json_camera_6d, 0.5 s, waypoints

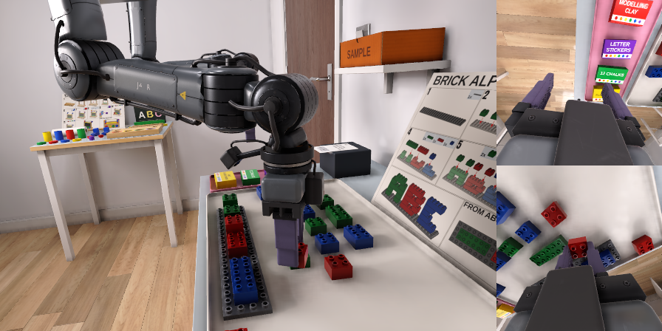R 61 121 448, 7 96 28, -32 29 -90, 30. L 7 -96 973, 7 96 28, 0 28 -96, 94. Base. Camera 1062, -7 -96 -28
{"right": {"position": [0.061, 0.121, 0.448], "rotation": [0.945, 0.025, -0.327, -0.320, 0.288, -0.902], "gripper": 0.030}, "left": {"position": [0.007, -0.096, 0.973], "rotation": [0.997, -0.071, -0.018, 0.003, 0.281, -0.960], "gripper": 0.094}, "base": [0.000, 0.000, 0.000]}

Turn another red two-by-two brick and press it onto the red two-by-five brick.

{"right": {"position": [0.020, 0.110, 0.478], "rotation": [0.676, 0.157, -0.720, -0.733, 0.243, -0.635], "gripper": 0.016}, "left": {"position": [0.007, -0.096, 0.973], "rotation": [0.997, -0.072, -0.018, 0.003, 0.281, -0.960], "gripper": 0.094}, "base": [0.000, 0.000, 0.000]}
